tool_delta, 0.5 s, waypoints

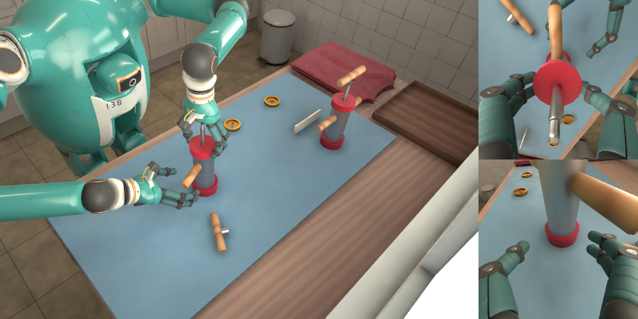R -122 759 609, 68 48 55, 63 0 -78, 87, tips 0 -53 146, 12 51 146, -12 51 146. L -66 646 645, 0 100 -1, -88 1 48, 59, tips 0 38 145, 12 -39 147, -12 -38 146. Base. Camera 1683, 3 73 68, 100 -4 0

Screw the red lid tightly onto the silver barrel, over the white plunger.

R498504522500499500501t500500500i500500500m500500500 L500501499501500431485t500464488i500529493m500528493 B500500500
